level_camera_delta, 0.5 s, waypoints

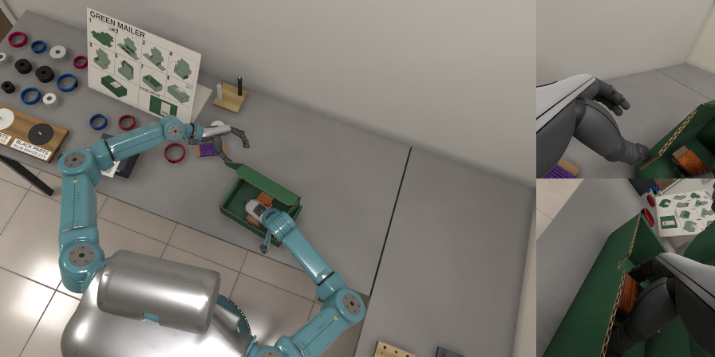R 42 1367 404, 13 98 17, -73 -2 68, 96, tips 15 -14 122, 22 107 124, 4 107 125. L -32 1236 568, 60 62 -51, -65 0 -76, 62, tips 15 -9 125, 21 -86 126, 4 -86 125. Base. Camera 1381, 5 93 36, 100 -5 0

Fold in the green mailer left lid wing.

R502513498500500503495t506507501i500498501m500499501 L527483451499485500505t500504500i500500500m500501500 B500500500
